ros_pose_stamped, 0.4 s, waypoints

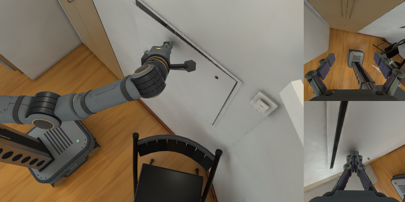R 682 -509 1271, 70 45 -56, -42 -39 -82, 0. L 392 342 1329, 31 -16 -94, 16 -96 21, 106. Camera 388 -829 1917, 19 32 -93, 73 -67 -8
right_pose: {position: {x: 0.6819, y: -0.5086, z: 1.2708}, orientation: {x: -0.797, y: 0.383, z: -0.245, w: 0.398}}
right_gripper: {position: 0.0000}
left_pose: {position: {x: 0.3920, y: 0.3420, z: 1.3295}, orientation: {x: 0.980, y: 0.098, z: 0.147, w: 0.094}}
left_gripper: {position: 0.1060}

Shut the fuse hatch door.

right_pose: {position: {x: 0.6997, y: -0.5055, z: 1.2712}, orientation: {x: -0.793, y: 0.385, z: -0.253, w: 0.397}}
right_gripper: {position: 0.0002}
left_pose: {position: {x: 0.3899, y: 0.3422, z: 1.3294}, orientation: {x: 0.980, y: 0.098, z: 0.147, w: 0.095}}
